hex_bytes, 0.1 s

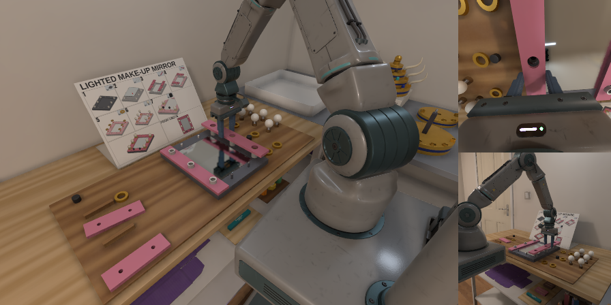R -10 463 765, -1 100 0, -70 0 -71, 44. Base. Camera 534, 0 59 81, 100 0 0

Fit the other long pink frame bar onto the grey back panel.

808801810800800800B0B800800800
